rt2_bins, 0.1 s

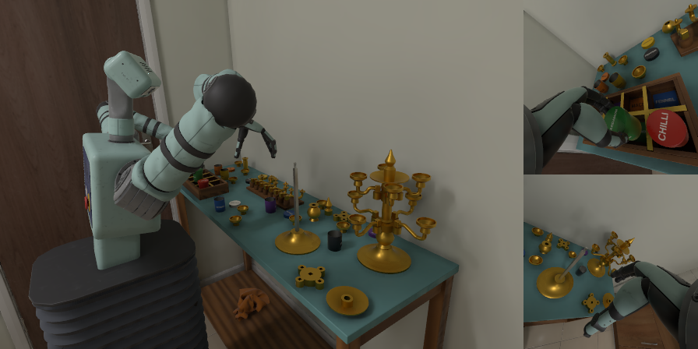R 359 -195 335, 0 -1 -100, 82 -57 1, 81, tips 13 -10 103, 18 89 104, 3 90 105. L 406 461 109, 0 0 -100, -79 -61 0, 42, tips 12 -12 104, 18 -67 105, 4 -67 105. Base. Camera -51 -950 580, 46 82 -33, 86 -51 -6

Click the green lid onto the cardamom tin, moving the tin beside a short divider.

0 128 128 128 128 128 128 0 128 128 128 128 128 128 128 128 128 128 128 123 128 128 128 169 128 128 128 128 128 128 128 128 128 128 128 128
